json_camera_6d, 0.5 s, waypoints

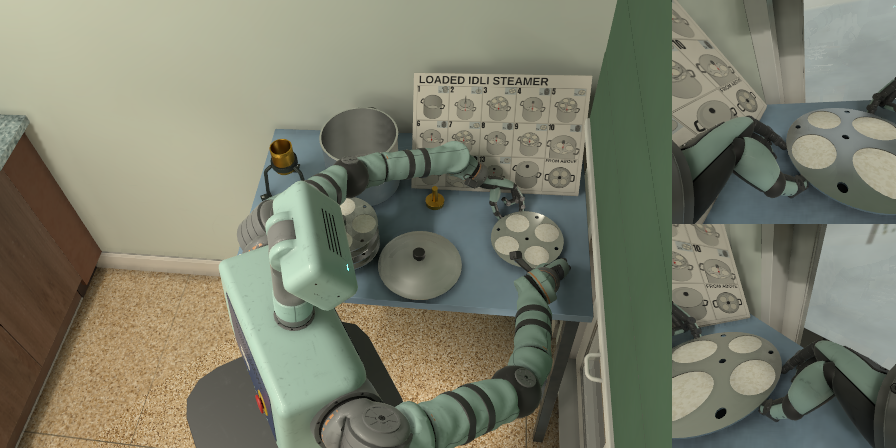R 488 101 1639, -8 3 100, 95 -31 8, 29, tips 14 11 105, 13 68 106, 5 37 62. L 435 -27 1747, 30 92 24, -94 33 -9, 28, tips 13 -12 104, 13 -67 105, 5 -36 62. Base. Camera 1412, -12 -61 -78
{"right": {"position": [0.488, 0.101, 1.639], "rotation": [-0.314, -0.949, 0.005, 0.946, -0.313, 0.082], "gripper": 0.029, "thumb": [0.014, 0.011, 0.105], "index": [0.013, 0.068, 0.106], "middle": [0.005, 0.037, 0.062]}, "left": {"position": [0.435, -0.027, 1.747], "rotation": [0.166, 0.199, -0.966, -0.938, 0.333, -0.093], "gripper": 0.028, "thumb": [0.013, -0.012, 0.104], "index": [0.013, -0.067, 0.105], "middle": [0.005, -0.036, 0.062]}, "base": [0.000, 0.000, 0.000]}

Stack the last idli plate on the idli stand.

{"right": {"position": [0.488, 0.098, 1.644], "rotation": [-0.315, -0.949, 0.007, 0.946, -0.314, 0.079], "gripper": 0.029, "thumb": [0.011, 0.012, 0.104], "index": [0.013, 0.068, 0.106], "middle": [0.005, 0.037, 0.063]}, "left": {"position": [0.437, -0.023, 1.745], "rotation": [0.166, 0.199, -0.966, -0.938, 0.333, -0.092], "gripper": 0.029, "thumb": [0.013, -0.011, 0.105], "index": [0.013, -0.068, 0.105], "middle": [0.005, -0.036, 0.062]}, "base": [0.000, 0.000, 0.000]}
